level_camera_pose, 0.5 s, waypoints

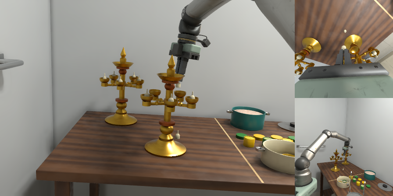R 121 147 983, -15 98 -10, 56 0 -83, 3. Base. Camera 376, 1 23 97, 100 -5 0
R530537496485598490556500417003 B500500500

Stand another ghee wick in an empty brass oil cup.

R531535484485598490556500417005
